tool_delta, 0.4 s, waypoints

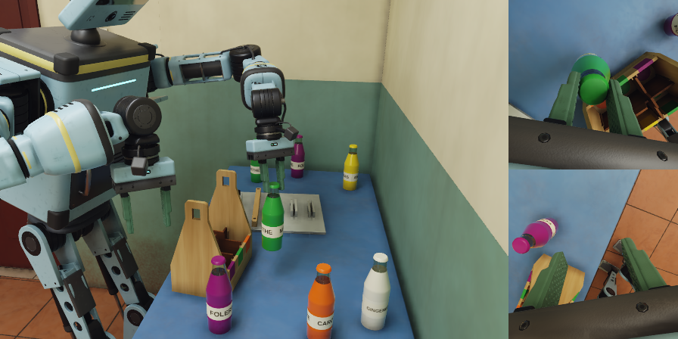R -199 403 771, 5 99 -11, -91 0 -42, 60. L 54 435 1037, 11 97 -22, -91 0 -41, 29. Base. Camera 697, 0 35 94, 100 -1 0

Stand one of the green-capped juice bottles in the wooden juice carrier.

R502414532493507544500 L485656448489500542471 B500500500
